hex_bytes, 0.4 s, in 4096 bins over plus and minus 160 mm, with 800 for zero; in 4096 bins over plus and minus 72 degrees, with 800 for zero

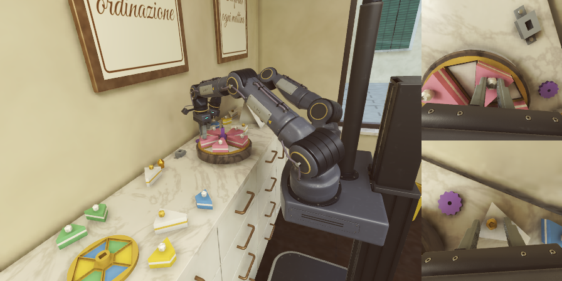R -53 454 1335, -34 94 1, 1 0 100, 42. L -73 410 1059, -2 100 -1, -47 0 88, 18. Base. Camera 516, -3 38 92, 100 8 0

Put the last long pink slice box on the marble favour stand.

7F57FC8267FD80C7FFDFA7FB80080E8047FC7FEAF4800800800
